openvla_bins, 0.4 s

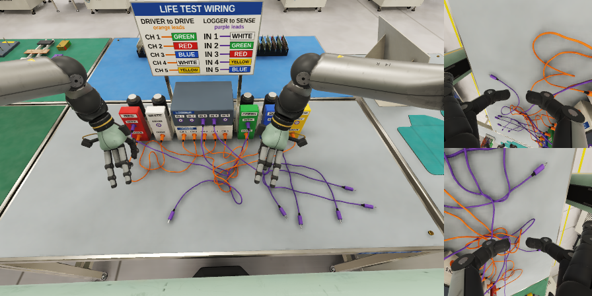R 128 47 656, -26 77 58, -8 59 -81, 23, tips 0 -22 129, 23 102 129, 0 20 131, -23 100 131. L -292 46 661, 29 75 59, -4 -61 79, 23, tips 0 21 129, 23 -102 129, 0 -20 130, -23 -101 131. Base. Head -2 53. Camera 694, 0 -60 -80

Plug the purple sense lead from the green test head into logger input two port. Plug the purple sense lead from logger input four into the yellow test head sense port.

175 152 124 138 74 56 47 128 128 128 128 128 128 128 128 128 128 128 128 151 151 118 138 188 212 47 128 128 128 128 128 128 128 128 128 128 128 128 128 128 128 128 128
